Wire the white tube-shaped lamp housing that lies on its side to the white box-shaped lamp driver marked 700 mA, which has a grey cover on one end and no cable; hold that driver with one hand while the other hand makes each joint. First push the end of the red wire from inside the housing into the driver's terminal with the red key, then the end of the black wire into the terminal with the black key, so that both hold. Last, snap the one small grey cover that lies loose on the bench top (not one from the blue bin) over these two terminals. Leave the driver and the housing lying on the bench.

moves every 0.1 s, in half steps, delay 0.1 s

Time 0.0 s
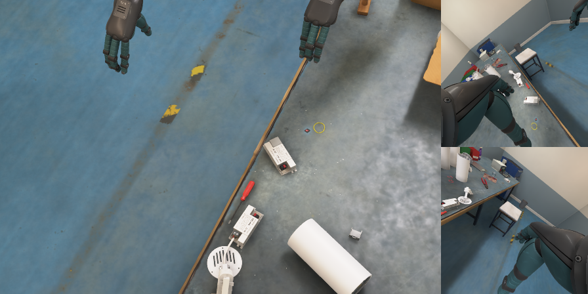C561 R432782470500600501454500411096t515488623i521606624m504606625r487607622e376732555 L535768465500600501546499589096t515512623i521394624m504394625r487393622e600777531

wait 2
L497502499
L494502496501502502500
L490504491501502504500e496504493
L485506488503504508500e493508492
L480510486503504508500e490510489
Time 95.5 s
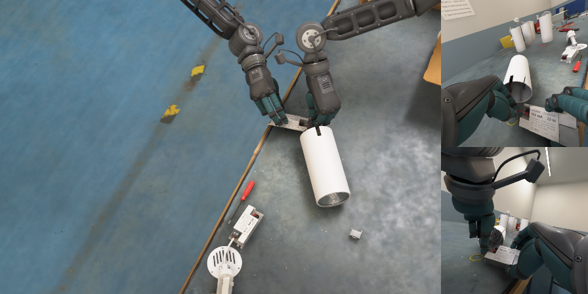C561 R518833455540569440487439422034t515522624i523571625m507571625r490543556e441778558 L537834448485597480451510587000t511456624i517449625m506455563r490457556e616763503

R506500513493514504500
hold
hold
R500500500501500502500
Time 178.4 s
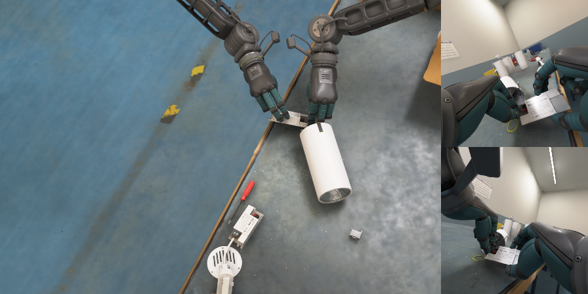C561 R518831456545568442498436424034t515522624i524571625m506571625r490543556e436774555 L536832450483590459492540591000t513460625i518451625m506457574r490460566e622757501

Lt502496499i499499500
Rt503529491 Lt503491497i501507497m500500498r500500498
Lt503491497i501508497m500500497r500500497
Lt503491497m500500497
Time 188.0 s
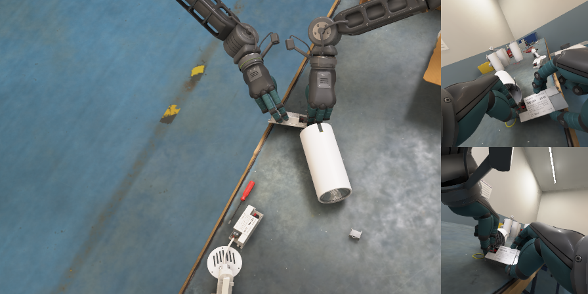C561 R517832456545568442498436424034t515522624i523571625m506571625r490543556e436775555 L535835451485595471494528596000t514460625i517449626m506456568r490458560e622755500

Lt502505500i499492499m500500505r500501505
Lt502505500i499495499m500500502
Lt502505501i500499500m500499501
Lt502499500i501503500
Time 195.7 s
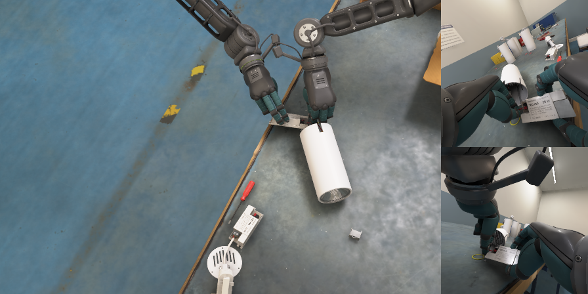C561 R518832455545568442498436424034t514522624i523571625m506571625r490543556e437774554 L537834450499597475475524594000t515459624i517450625m507456567r490458559e616760499

Lt501495498i501506498
Lt501494498i501507497
Lt501494498i501508497
Lt502493498i502509497m500499499r500500499
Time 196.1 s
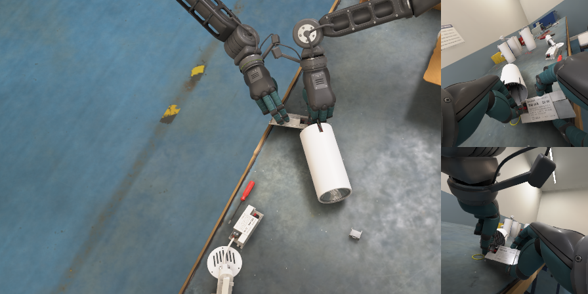C561 R518832455545568442498436424034t514522624i523571625m506571625r490543556e437774554 L537834450499597475475524594000t514458624i517450625m507456565r490458558e615761499

Lm500499498
Rt503528491i499485496 Lr499499499
L496500501t501492498
Lr500499499
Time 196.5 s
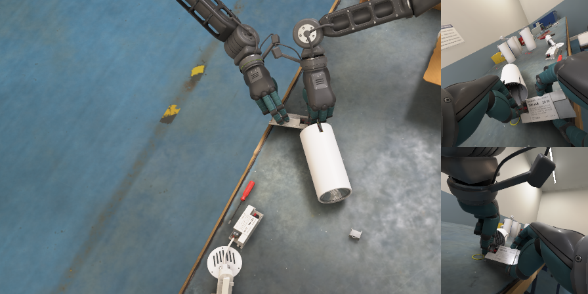C561 R518832455545568442498436424034t514522624i523571625m506571625r490543556e437774554 L537834450499597475475524594000t514459624i518451625m507455563r490457556e615761499

L494500502
Lt502491497i501510496
R502500499
Lt502491497
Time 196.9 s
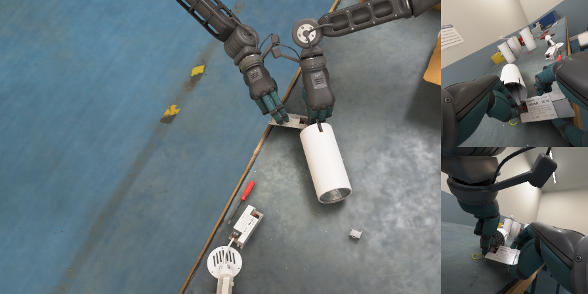C561 R518832454545568442498436424034t514522624i523571625m506571625r490543556e437774554 L537834450499597475475524594000t514458624i518451625m507455563r490457556e615761499

hold
hold
L496498499
L494498500
L492498501
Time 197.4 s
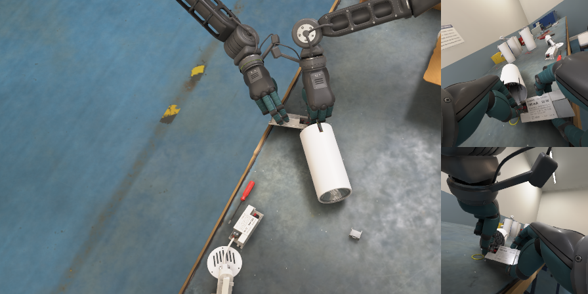C561 R518832454545568442498436424034t514522624i523571625m506571625r490543556e437774554 L537834450499597475475524594000t514458624i518451625m507455563r490457556e615761499

L492498501501500502500
hold
L496498499
L496500499500500500500e496496493
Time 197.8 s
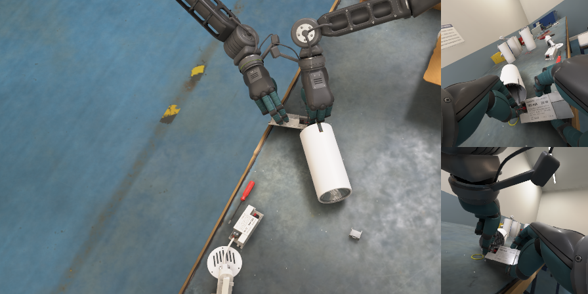C561 R517832454545568442498436424034t514522624i523571625m506571625r490543556e437774554 L536834450499597475474524594000t513458624i518450625m507455563r490457556e615761499

hold
hold
hold
hold
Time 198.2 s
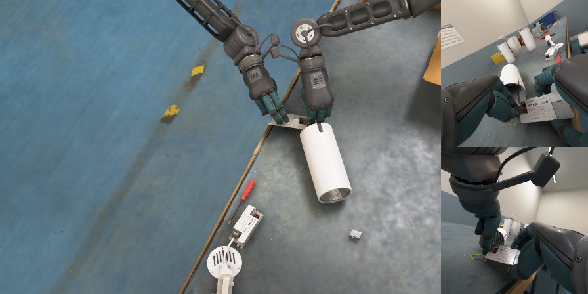C561 R517832454545568442498436424034t514522624i523571625m506571625r490543556e437774554 L536834450499597475474524594000t513458624i518450625m507455563r490457556e614761498

L496500499501496496500
L494500500499492492500
L491502499499490490500
L492502501501492489500
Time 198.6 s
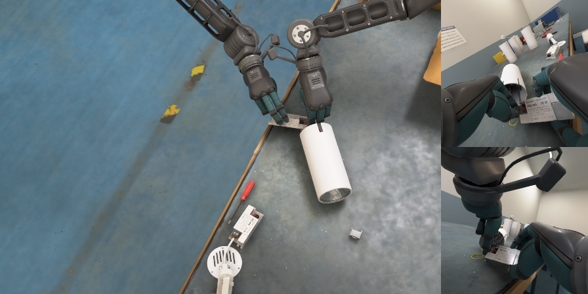C561 R517832454545568442498436424034t514522624i523571625m506571625r490543556e437774554 L536834450504597475472525593000t513458624i518450625m507455563r490457556e613762498

Rt504529491 L492502501500494494500
L492500501
L492500501
L492498501
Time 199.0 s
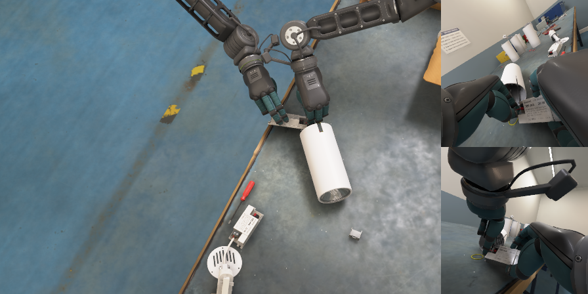C561 R517832454545568442498436424034t514522624i523571625m506571625r490543556e437774554 L536834450508596475470526592000t512457624i518451625m507455563r490457556e609764498

hold
hold
hold
hold
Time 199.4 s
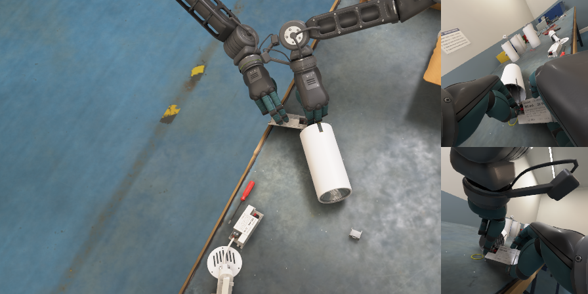C561 R517832454545568442498436424034t514522624i523571625m506571625r490543556e437774554 L535834450509596475470527591000t511457624i518451625m507455563r490457556e609764498

L500500500501504504500
L504500501502506506500
L509500501501506508500
L509500501501506508500
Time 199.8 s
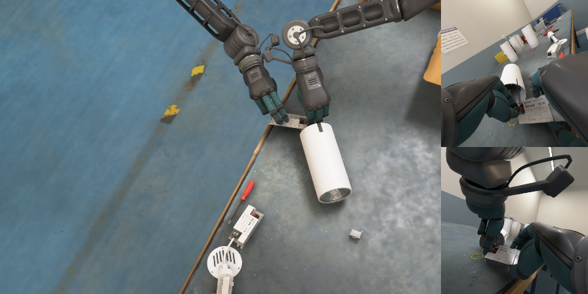C561 R518832454545568442498436424034t515522624i523571625m506571625r490543556e437774554 L536834450505597475472525593000t512457624i518451625m507455563r490457556e611763498

L510500499501508508500t504494498i500508497
L512500498500506506500t504496499i500506498m500500501r500501501
L508500499499504504500t503497499i500505498m500501503r500501503
Lr500502503
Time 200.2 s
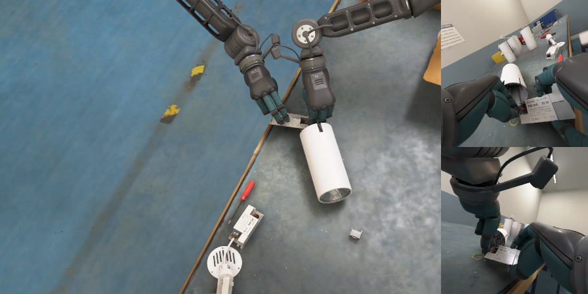C561 R518832454545568442498436424034t515522624i523571625m507571625r490543556e437774554 L538834450499597475474523594000t512458624i517452625m507455564r490457557e615760499

Lm500501503r500501503
Lm500500502
Lt503494499
Lm500500501r500500501
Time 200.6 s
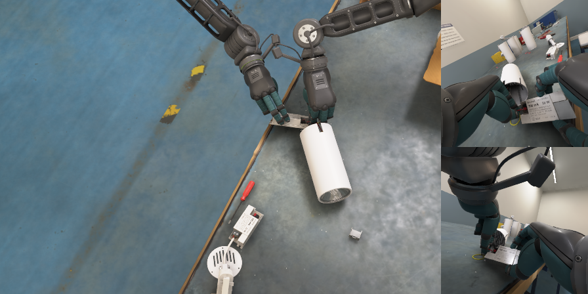C561 R518832454545568442498436424034t515522624i523571625m507571625r490543556e437774554 L538834450499597475474523594000t512460624i517453624m507456567r490458560e616760499

hold
hold
L502500499i501503499
L504502499
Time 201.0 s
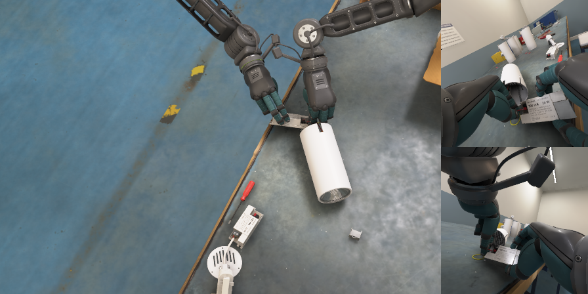C561 R518832454545568442498436424034t515522624i523571625m507571625r490543556e437774554 L538834450499597475474523594000t511461625i517453624m507456568r490458560e616760499

L506502498t504492498
Rt504528491m499487495 L506500498
L504500499
hold
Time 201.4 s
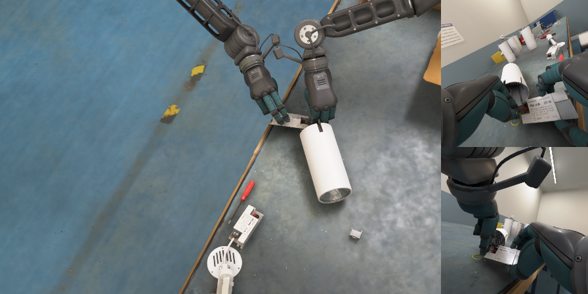C561 R518832454545568442498436424034t516522624i523571625m506571625r490543556e437774554 L538834450499597475474523594000t511461625i518453624m507456568r490458560e616760499

hold
Rt503530491i499484496m500487495
hold
hold
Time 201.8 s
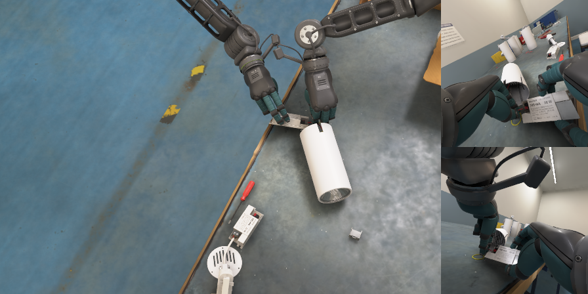C561 R518832454545568442498436424034t516522624i524571625m507571625r490543556e437774554 L539834450499597475474523594000t512461625i518453624m507456568r490458560e616760499

hold
hold
Rt502528491i498485496 L503500501
L504500501
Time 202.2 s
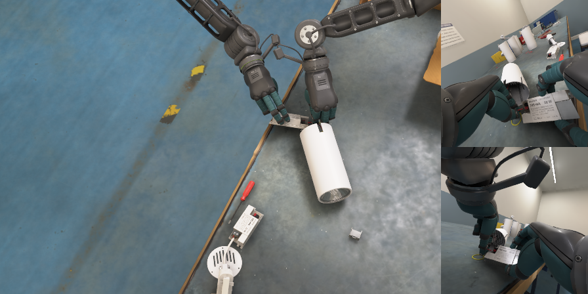C561 R518832454545568442498436424034t516522624i524571625m507571625r490543556e437774554 L539834450499597475474523594000t512460625i518453624m507456568r490458560e616760499

L506500498
hold
Rt503530490
hold
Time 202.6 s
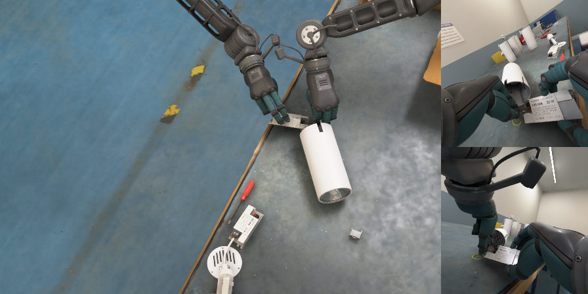C561 R518832454545568442498436424034t516522624i524571625m507571625r490543556e437774554 L539834449499597475474523594000t512460625i518453624m507456568r490458560e617759499

hold
L502500499503498508500i500504498
L503502497503496516500
L504504494503494522500
L504506492505492526500t504491498
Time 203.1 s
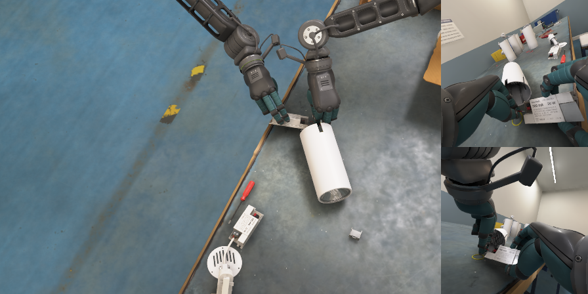C561 R518832454545568442498436424034t516522624i524571625m507571625r490543556e437774554 L540835449494597477472521594000t512461625i518454624m507456568r490458560e618759500

L504504492504492524500t504492498
L503504495504496518500
L501502496501498510500
hold
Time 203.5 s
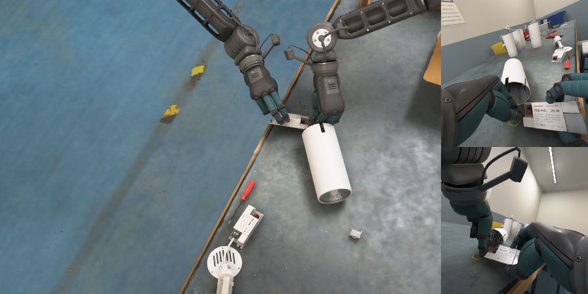C561 R518832455545568442498436424034t516522624i524571625m507571625r490543556e437774554 L539836448480596479465513593000t511461625i518454624m507456567r490458560e622757501

Lt504491498
hold
hold
L497498499496500501500i500504499
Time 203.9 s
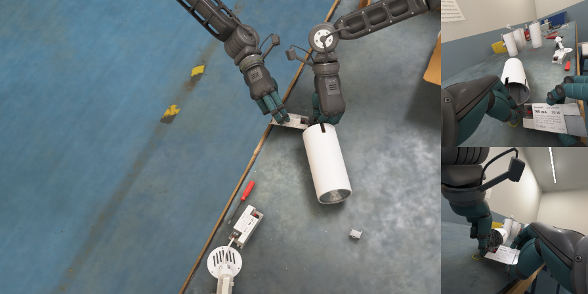C561 R518832455545568442498436424034t516522624i524571625m507571625r490543556e437774554 L539836448479595479464513592000t511461625i518454624m507456567r490458560e622757501

L496498499491500503500t505489497r500500499
L496500499488500502500t505490497m500500499
L498500501490500501500t505492498i501504499e496504499
L498498501m499500500
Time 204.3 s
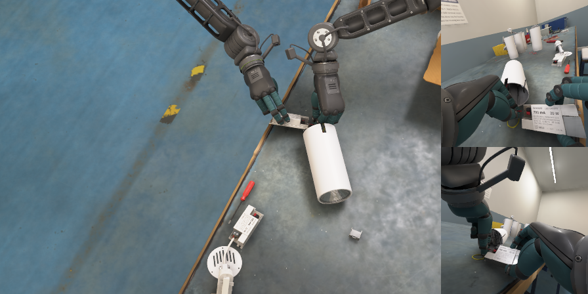C561 R518832454545568442498436424034t516522624i524571625m507571625r490543556e437774554 L539836448478594473464518591000t511460625i517453624m507456567r490458560e621758502

L499498498496500501500m500500501r500500501
L500500500
Lt504492498
hold
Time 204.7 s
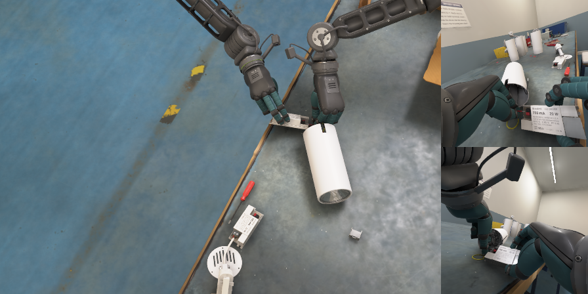C561 R518832454545568442498436424034t516522624i524571625m507571625r490543556e437774554 L539835448477593471464520591000t511460625i518453624m506456568r490458560e621758502

Rt502530491i498484496
hold
hold
L498504501
Rt501529491i499485496m499487496 L498506501
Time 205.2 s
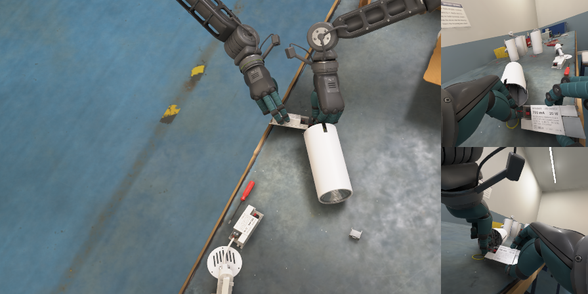C561 R518832454545568442498436424034t516522624i523571625m507571625r490543556e437774554 L539835448477593471464520591000t511460625i518453624m507456568r490458560e621758502

hold
hold
Rt502528492
hold
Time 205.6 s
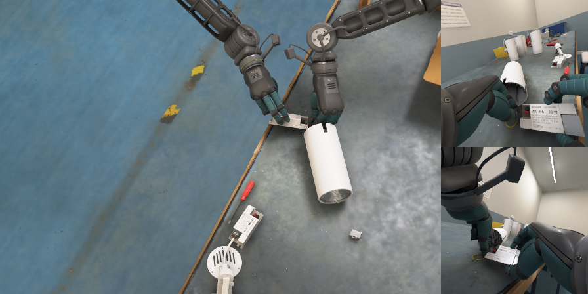C561 R518832454545568442498436424034t515522624i524571625m506571625r490543556e437774554 L538836448477593471464520591000t511460625i518453624m507456568r490458560e621758502

hold
L499500503
Rt502527492i499486497m499488496 L497500503
hold
L496500501
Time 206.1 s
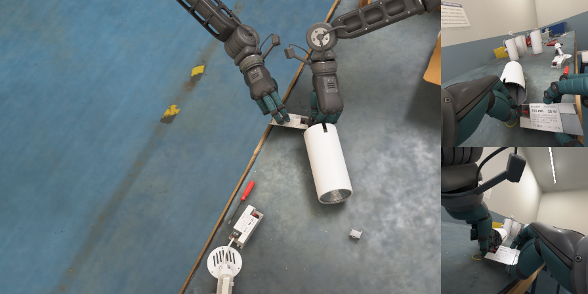C561 R518832454545568442498436424034t515522624i524571625m506571625r490543556e437774554 L538836448477593471464520591000t511460625i518453624m507456568r490458560e621759502

L496500499
L494500500
hold
hold
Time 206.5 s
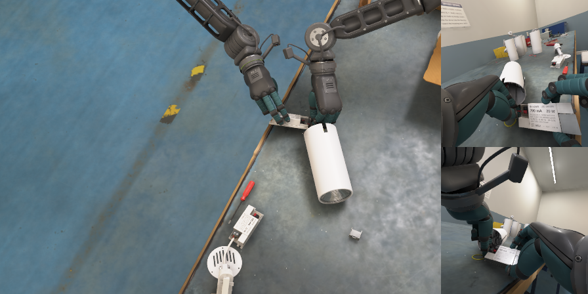C561 R518832454545568442498436424034t515522624i524571625m506571625r490543556e437774554 L537836448477593471464520591000t511459625i518454624m507456568r490458560e620759502

hold
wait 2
Lt504493498
Lt504496499i499500500m500500502r500501501
Lt504502499i499493501m500500504r500501504
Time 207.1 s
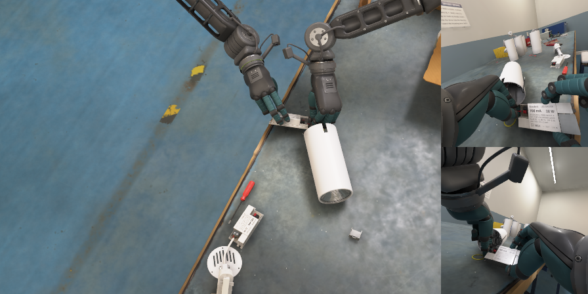C561 R518832454545568442498436424034t515522624i524571625m506571625r490543556e437774554 L537836448477593471464520591000t511459625i518454624m507456568r490458560e620759502

Lt504507500i498486502m500500506r500501505
Lt504507500i498485502
Rt503528492 Lt504507500i497484500
Lt504507501i498489498r500500501
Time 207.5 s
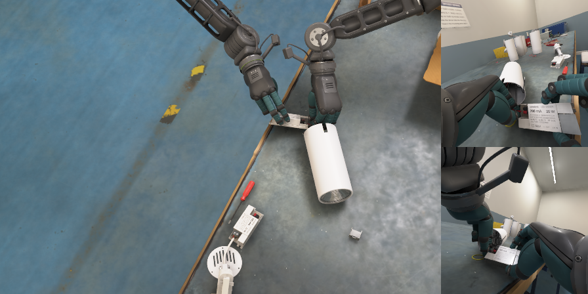C561 R518832454545568442498436424034t514522624i524571625m506571625r490543556e437774554 L537836448477593471464520591000t512462623i516444627m507456574r490460565e620759502

Lt505508501
Lt505508502i500499499
Lt505508502i500503501
Lt505508502
